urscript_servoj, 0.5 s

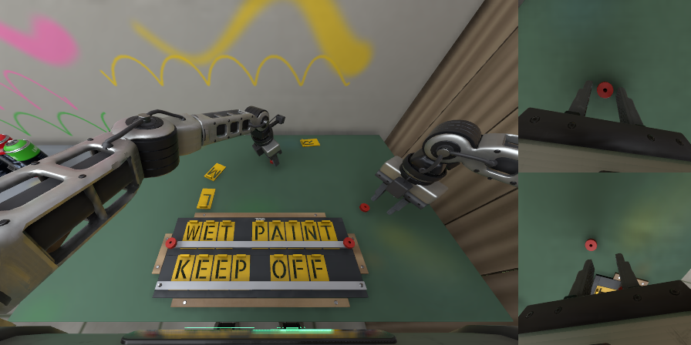R joints 61 77 -75 119 -101 82 101, 352 -334 89, 0 0 -100, -86 -51 0, 37. L joints 76 -4 -102 37 -83 54 -20, 586 -53 21, 17 -29 -94, -87 -50 0, 40. Torso joints 484. Base. Head 0 50. Camera 117 0 493, 65 0 -76, 0 -100 0
servoj([1.0726, 1.3490, -1.3031, 2.0775, -1.7704, 1.4329, 1.7632]) # right
rq_move(170) # right
servoj([1.3312, -0.0743, -1.7802, 0.6499, -1.4432, 0.9383, -0.3563]) # left
rq_move(161) # left
set_torso([0.484])
set_base([0.000, 0.000, 0.0000])
set_head([-0.0015, 0.8682])

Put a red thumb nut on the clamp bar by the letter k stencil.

servoj([1.3379, -0.0715, -1.7805, 0.6592, -1.4441, 0.9423, -0.3480]) # left
rq_move(254) # left
